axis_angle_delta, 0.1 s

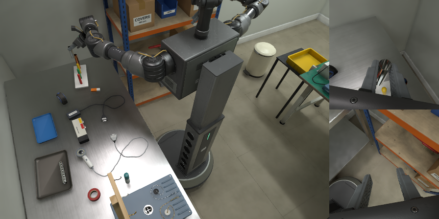R 466 -371 329, 45 35 -82, 69 -73 6, 46. L 764 429 240, 43 67 -61, 73 -66 -20, 21. Base. Camera -577 733 1244, 46 -40 -80, -61 -79 5

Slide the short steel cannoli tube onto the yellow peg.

right position: 0.0 0.0 0.0
left position: 2.1 -4.3 0.3; rotation: -0.12 -0.97 0.21 9.4; gripper: 0.0
base: 0.0 0.0 0.0
